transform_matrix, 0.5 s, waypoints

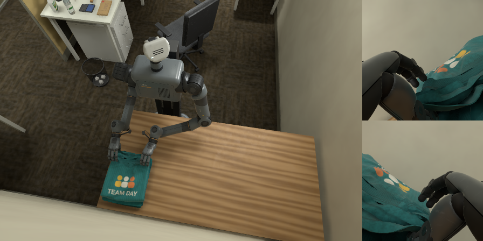R 479 -244 93, 66 7 -75, 75 5 66, 56, tips 17 10 123, 27 82 124, 6 82 125, -16 82 121. L 476 -45 97, 66 -10 -75, -74 8 -66, 56, tips 17 -10 124, 27 -82 124, 6 -82 125, -16 -82 121. Base. Camera 786 262 1557, -41 -7 -91, -16 99 0
right matrix: -0.089 0.749 0.656 0.479 0.996 0.053 0.074 -0.244 0.021 0.660 -0.751 0.093; gripper: 0.056; thumb: 0.017 0.010 0.123; index: 0.027 0.082 0.124; middle: 0.006 0.082 0.125; ring: -0.016 0.082 0.121
left matrix: -0.130 -0.743 0.656 0.476 -0.991 0.081 -0.105 -0.045 0.024 -0.664 -0.747 0.097; gripper: 0.056; thumb: 0.017 -0.010 0.124; index: 0.027 -0.082 0.124; middle: 0.006 -0.082 0.125; ring: -0.016 -0.082 0.121
base: 0.000 0.000 0.000

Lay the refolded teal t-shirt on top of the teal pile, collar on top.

right matrix: -0.089 0.745 0.661 0.479 0.996 0.051 0.077 -0.244 0.024 0.666 -0.746 0.097; gripper: 0.063; thumb: 0.015 0.003 0.123; index: 0.027 0.081 0.124
left matrix: -0.130 -0.743 0.656 0.476 -0.991 0.082 -0.104 -0.045 0.023 -0.664 -0.747 0.103; gripper: 0.055; thumb: 0.017 -0.011 0.124; middle: 0.006 -0.083 0.125
